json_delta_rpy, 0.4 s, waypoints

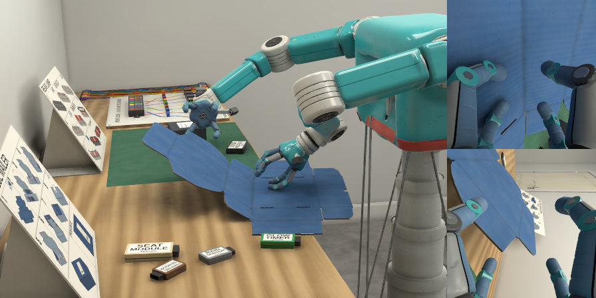R 573 -168 945, 18 98 -7, 71 -8 70, 96, tips 0 -55 123, 54 0 123, 0 54 123, -54 0 124. L 423 16 829, 75 -17 -64, 60 59 54, 54, tips 0 37 123, 30 0 122, 0 -30 122, -36 0 123. Base. Camera 713 1724 1372, -10 -96 -26, -99 12 -4

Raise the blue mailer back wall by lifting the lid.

{"right": {"position": {"x": -117.4, "y": -51.9, "z": -3.2}, "rotation": {"roll": -6.1, "pitch": -32.0, "yaw": 10.2}, "thumb": {"thumb_x": 0.0, "thumb_y": 0.3, "thumb_z": 0.3}, "index": {"index_x": 0.4, "index_y": 0.0, "index_z": 0.1}, "middle": {"middle_x": 0.0, "middle_y": 0.3, "middle_z": 0.1}, "ring": {"ring_x": -0.4, "ring_y": 0.0, "ring_z": 0.0}}, "left": {"position": {"x": 26.2, "y": 33.5, "z": 25.8}, "rotation": {"roll": 4.2, "pitch": 19.9, "yaw": 6.6}, "grip": 0.49, "thumb": {"thumb_x": 0.0, "thumb_y": -0.2, "thumb_z": 0.1}, "index": {"index_x": 8.3, "index_y": 0.0, "index_z": 1.9}, "middle": {"middle_x": 0.0, "middle_y": -7.0, "middle_z": 1.5}, "ring": {"ring_x": -0.1, "ring_y": 0.0, "ring_z": -0.1}}, "base": {"forward": 0.1, "left": 0.0, "turn_left": 0.0}}
